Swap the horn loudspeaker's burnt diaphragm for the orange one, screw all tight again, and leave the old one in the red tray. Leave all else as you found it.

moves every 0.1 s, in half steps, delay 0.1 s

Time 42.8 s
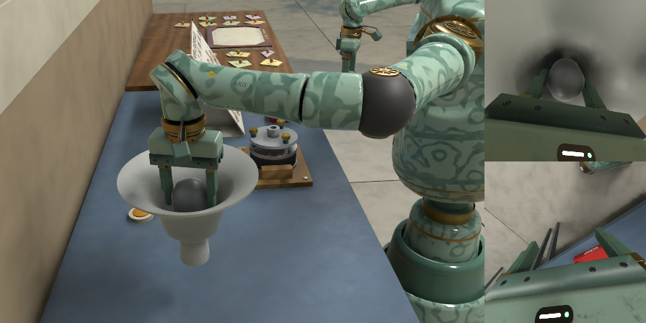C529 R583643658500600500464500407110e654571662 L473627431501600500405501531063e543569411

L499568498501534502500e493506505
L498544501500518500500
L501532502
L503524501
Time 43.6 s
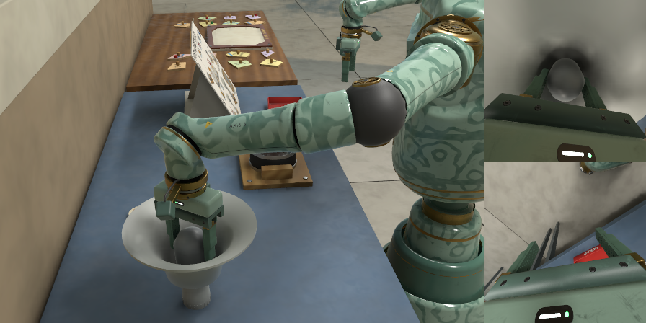C529 R583643658500600500464500407110e654571662 L473645430501600500414501552063e541571412

hold
L500502500501500502513
hold
hold
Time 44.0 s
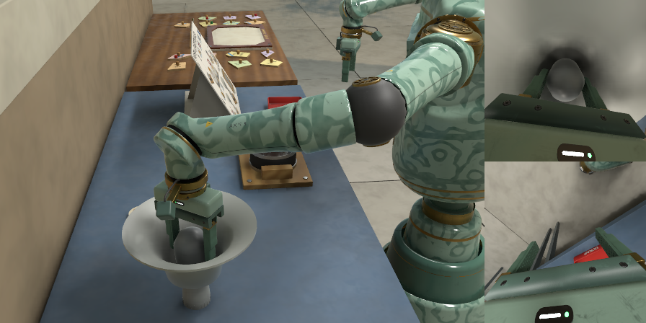C529 R583643658500600500464500407110e654571662 L473645431500600500414500552076e541571412

hold
L502490499
L502474499
L500456500
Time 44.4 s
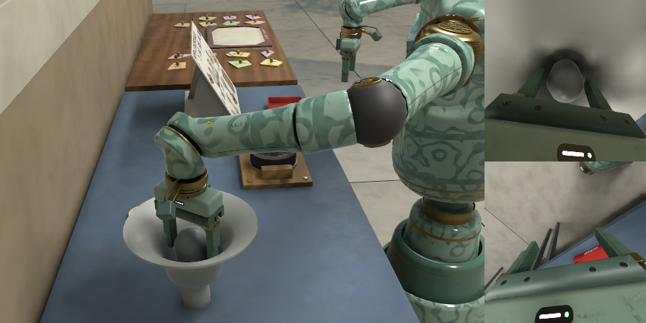C529 R583643658500600500464500407110e654571662 L473643430500600500414500552076e542571412

L500442500
L503434501
L503432501
L505434513500514500500
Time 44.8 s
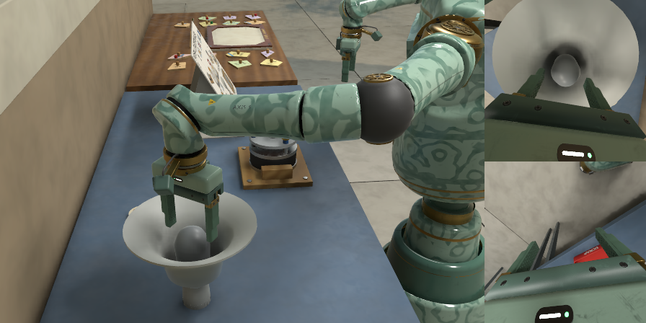C529 R583643658500600500464500407110e654571662 L473630430500600500414500552076e543569411

L509440538500538500500
L517452569500558500460
L524472598500568500460
L528490618500572500466e475486519
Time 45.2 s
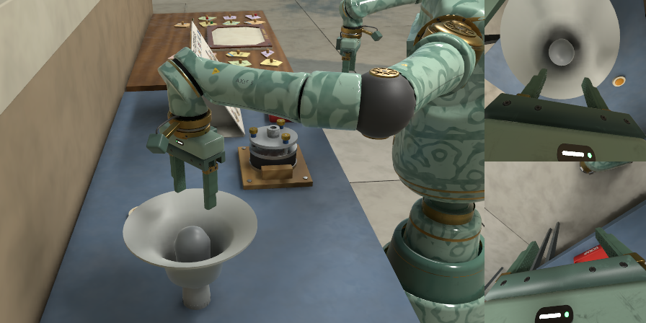C529 R583643658500600500464500407110e654571662 L476621444500600500438500579037e542567411

L530498624500570500500e467482526
L530498624500570500500
L530500624500568500500
L530500624500568500500
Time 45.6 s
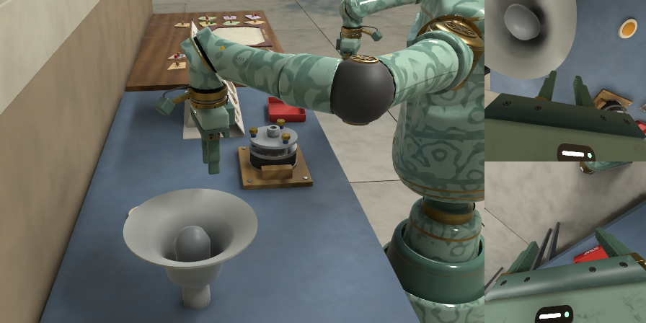C529 R583643658500600500464500407110e654571662 L482620469499600499484501599034e535564418

L530500624500568500500
L530500624502568499500
L530500624502568499500e450488569
L530500624502570499500e450488580
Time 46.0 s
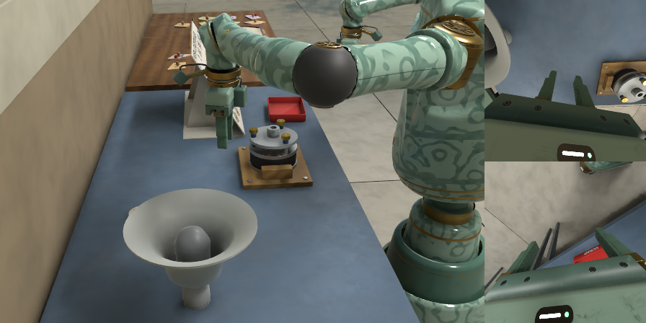C529 R583643658500600500464500407110e654571662 L489621495500600499534501594034e524562431

L530498624500570500500
L530498624500568500500
L530498624502568499500
L530500624502568499500
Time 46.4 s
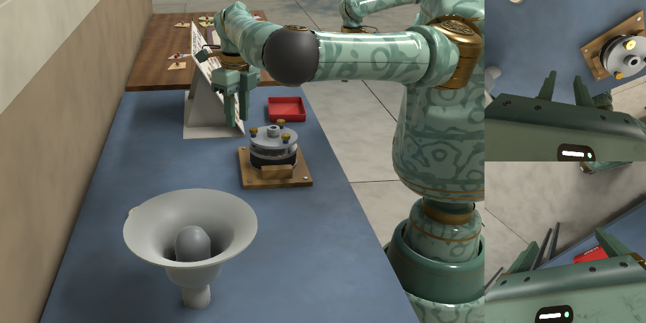C529 R583643658500600500464500407110e654571662 L495620521500600499575501566034e514561451

L530500624503568501500
L529504622503570501500
L528516618503574501500e491524607
L523542601502578499500
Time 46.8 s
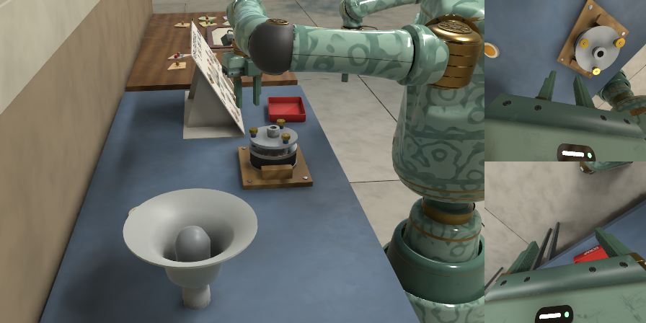C529 R583643658500600500464500407110e654571662 L501622547500600499598500520034e510565474

L516574573503580501500
L508582542503568501500
L502568516501546502500
L499540503501524502500
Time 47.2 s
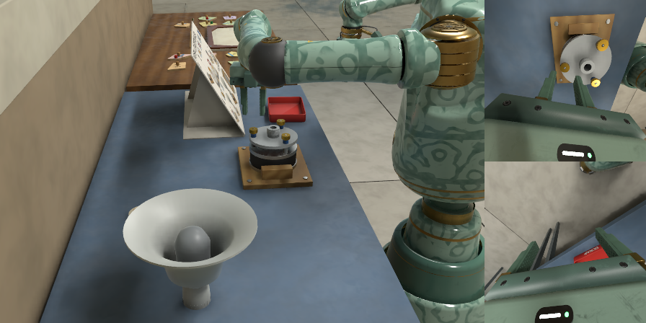C529 R583643658500600500464500407110e654571662 L504636557500600500596500473034e511578485

L499516498501510502500
hold
L499500498
hold
hold
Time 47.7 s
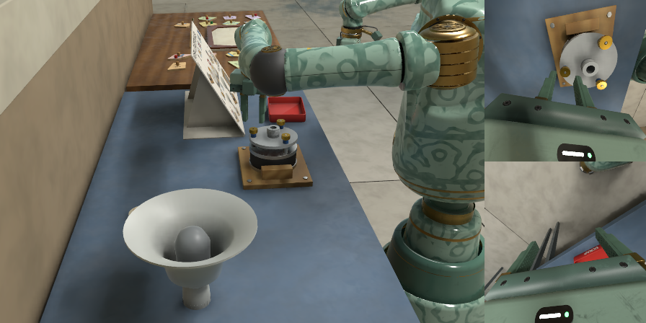C529 R583643658500600500464500407110e654571662 L504639557499600500595500468034e511580485

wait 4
L500500500
hold
hold
hold
L500508500
L500516500
L500524500
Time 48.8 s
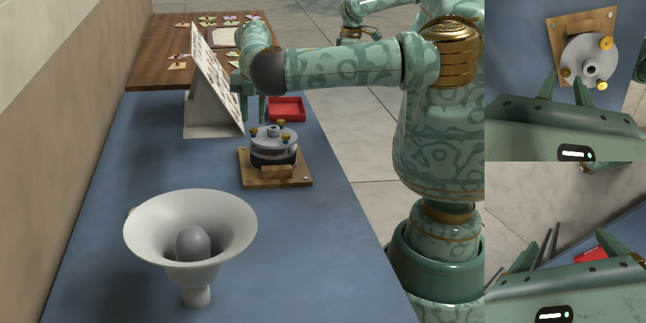C529 R583643658500600500464500407110e654571662 L504640557500600500595500468034e512581485

L499528498
L501528497
L502522499
L500512500
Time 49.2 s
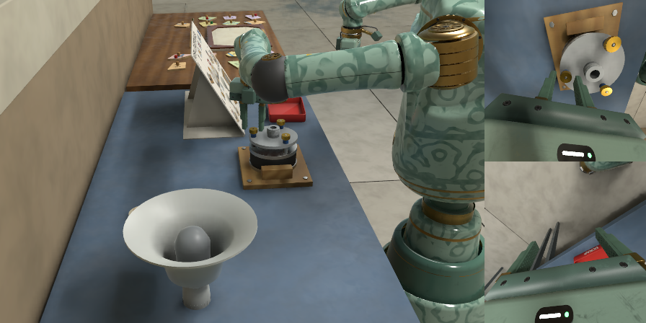C529 R583643658500600500464500407110e654571662 L504646557500600500595500468034e512585485

hold
hold
L502498499500500500466
hold
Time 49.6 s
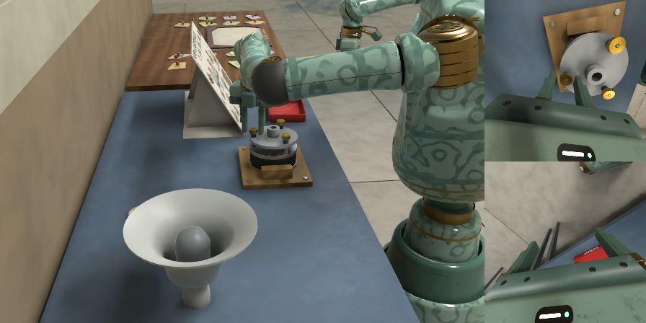C529 R583643658500600500464500407110e654571662 L503647557500600500595500468033e512585485

hold
hold
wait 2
L498498501500452500500
L498498501500404500500
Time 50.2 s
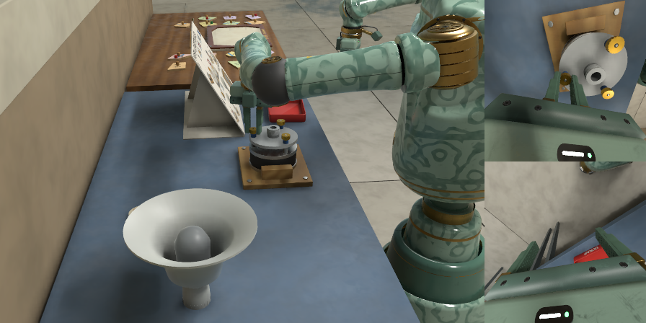C529 R583643658500600500464500407110e654571662 L504647557500600500596500471019e512585485

L498498501500380500500e495470504
L498498501500378500500
L498498501500378500500
L498498501500378500500
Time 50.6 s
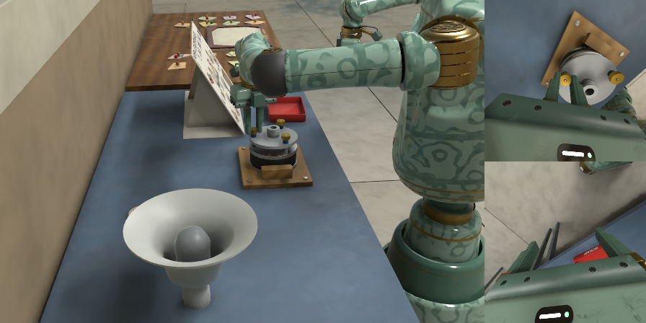C529 R584643658500600500464500407110e654571662 L504647557500600500586500552019e511579486

L498498501500378500500
L498498501499380498500e499468509
L498498501499380498500
L498498501500378500500
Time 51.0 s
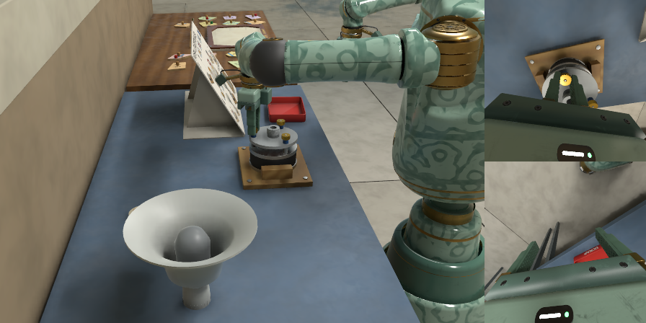C529 R584643658500600500464500407110e654571662 L504647557500600500517500599020e511573487

L499498503500378500500
L499498503500378500500
L499498503499378498500e503466514
L501498502499378498500
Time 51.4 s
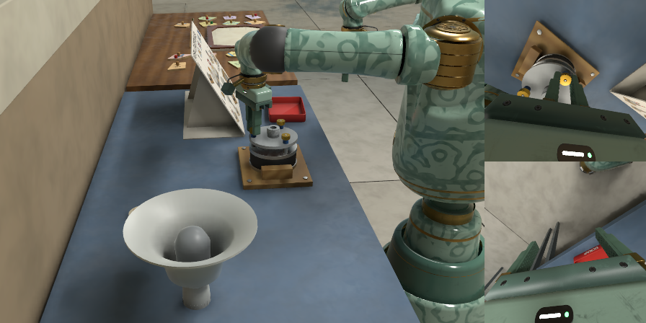C529 R583643658500600500464500407110e654571662 L504647557500600500436500577019e512568489

L501498502499378498500
L501498502499378498500
L501498502499380498500
L501498502499380498500e510462520
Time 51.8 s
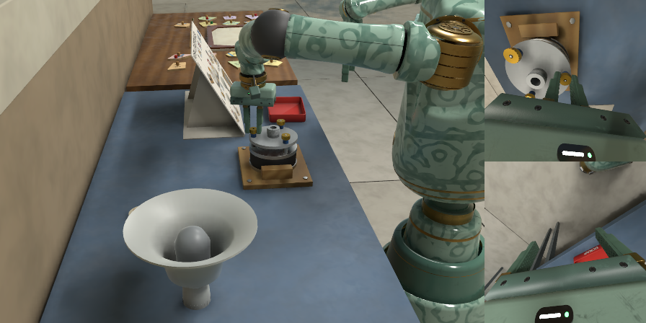C529 R583643658500600500464500407110e654571662 L504647557500600500400500500019e513561491

L501498504499378498500
L501498504499378498500e509476516
L501498504499378498500e503494507
L501498504501378497500e501498502
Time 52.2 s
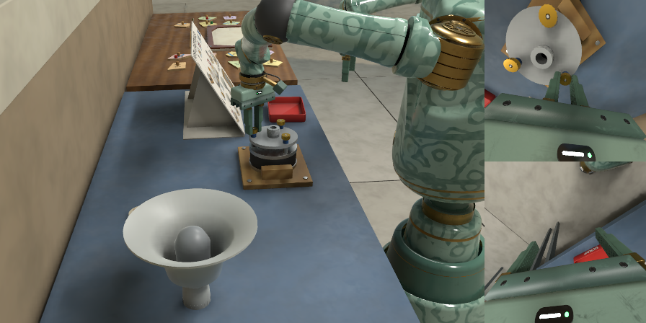C529 R583643658500600500464500407110e654571662 L503647557500600500435500424020e514556494

L501498504502380499500e499500498
L501498504502380499500e499500498
L501498504501378497500e500498500
L501498504501378497500e501498502
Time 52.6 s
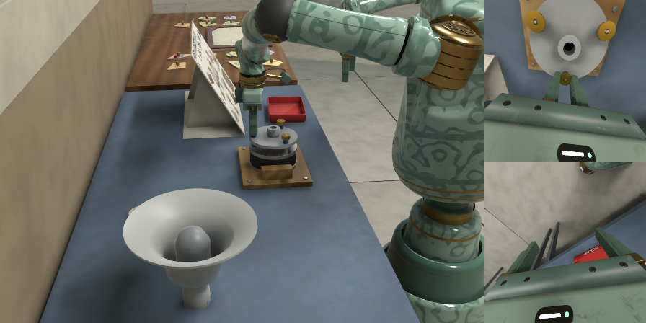C529 R583643658500600500464500407110e654571662 L503647557500600500515500401019e514556494

L501498504500380500500
L502498506500380500500
L502498506500386500500
Re500500500 L507500508501396497500e537440556
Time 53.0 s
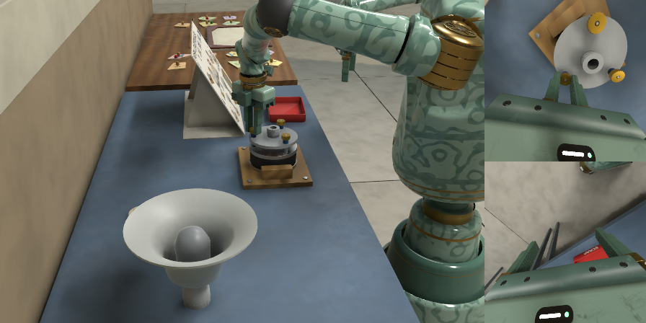C529 R583642658500600500464500407110e654571662 L503646557500600500585500447019e516552497

L505498507501424497500e547434563
L503498507500462500500e533462545
hold
hold
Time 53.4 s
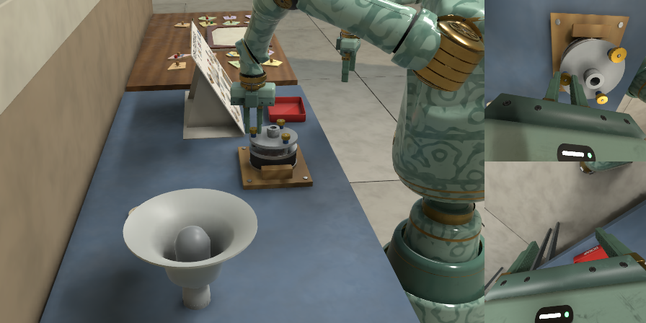C529 R583643658500600500464500407110e654571662 L503646556500600499599500488020e522543506

L503498507502498499519
hold
hold
L501500497501532502500e488510481
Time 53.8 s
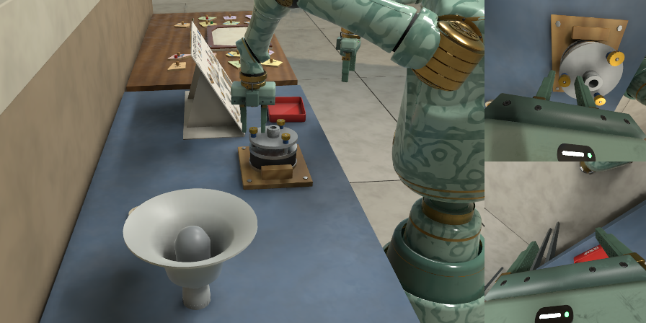C529 R584643658500600500464500407110e655571662 L504646558500600500599500489039e522543506

L501500497501580502500e465538456
L499500496500614500500
L497498497500622500500e466558447
L499498498501624502500
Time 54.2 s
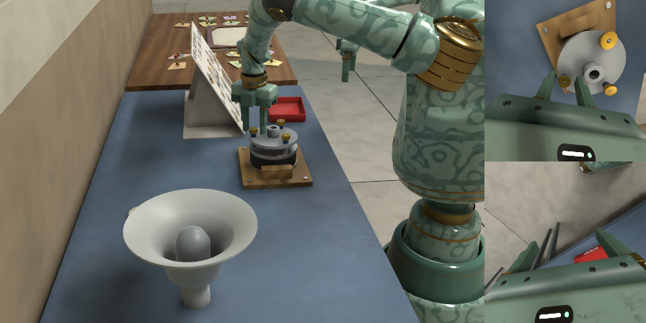C529 R583643658500600500464500407110e655571662 L503646557500600500576500435039e516552497

L499500498501624502500
L501500497500624500500
L500500500500624500500
L501500497500624500500
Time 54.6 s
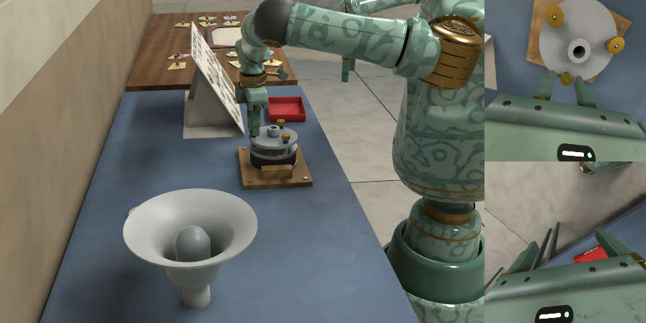C529 R583643658500600500464500407110e654571662 L504646557500600500497500400039e513561491

L502500499500624500500
L501500497501624502500
L500500500503624501500
L500500500500624500500e498526490
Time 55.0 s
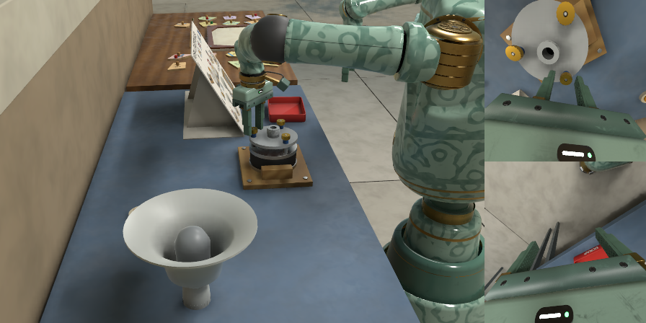C529 R583643658500600500464500407110e654571662 L504646557500600500420500440039e511569488

L500500500500624500500
L502500499501624502500
L501500497501624502500
L499498498501624502500
